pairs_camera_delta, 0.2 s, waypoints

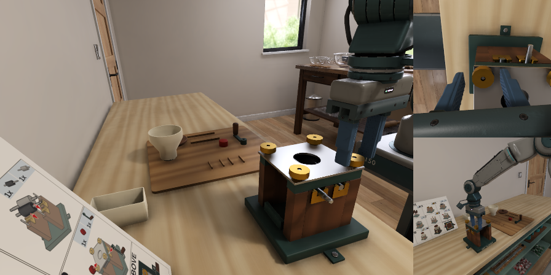R 243 26 364, 5 92 39, -92 20 -34, 47. Base. Camera 342, -6 -92 -39

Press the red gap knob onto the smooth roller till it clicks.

position x=-13 y=-31 z=+13 rotation rx=+1.2 ry=-0.5 rz=+0.3 | base forward=+0 left=+0 turn_left=+0.0
